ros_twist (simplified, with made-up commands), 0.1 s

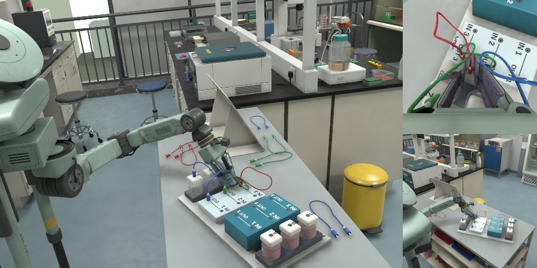R 774 42 71, 43 -36 -83, -69 -73 -4, 15. Base. Camera 572 -1056 750, 9 91 -41, 99 -14 -8

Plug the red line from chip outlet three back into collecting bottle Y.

twist: {linear: {x: 0.000, y: 0.000, z: 0.000}, angular: {x: 0.00, y: 0.00, z: 0.00}}
gripper: {position: 0.009}
cmd_vel: {linear: {x: 0.000, y: 0.000}, angular: {z: 0.00}}
